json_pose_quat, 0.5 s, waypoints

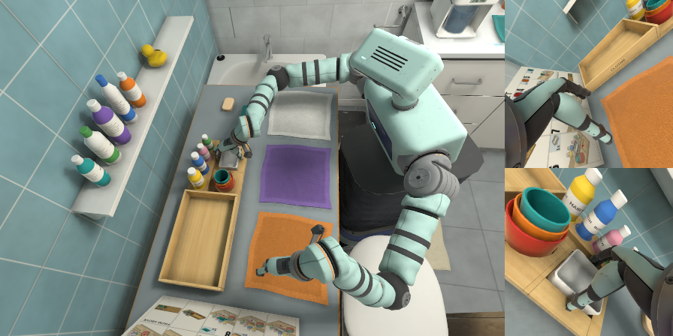R 674 -86 836, 0 0 -100, 96 -29 0, 78, tips 13 -6 104, 18 84 105, 3 85 105. L 581 365 949, 0 0 -100, -99 16 0, 78, tips 12 7 104, 17 -82 106, 3 -85 105. Base. Camera 588 478 1693, 1 -50 -86, -98 18 -11
{"right": {"position": [0.674, -0.086, 0.836], "rotation": [0.000, -0.803, -0.595, 0.000], "gripper": 0.078, "thumb": [0.013, -0.006, 0.104], "index": [0.018, 0.084, 0.105], "middle": [0.003, 0.085, 0.105]}, "left": {"position": [0.581, 0.365, 0.949], "rotation": [0.003, -0.650, 0.760, 0.000], "gripper": 0.078, "thumb": [0.012, 0.007, 0.104], "index": [0.017, -0.082, 0.106], "middle": [0.003, -0.085, 0.105]}, "base": [0.000, 0.000, 0.000]}

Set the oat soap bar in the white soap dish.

{"right": {"position": [0.669, -0.092, 0.874], "index": [0.018, 0.085, 0.105]}, "left": {"thumb": [0.012, 0.006, 0.105], "index": [0.018, -0.086, 0.105], "middle": [0.003, -0.086, 0.105]}}
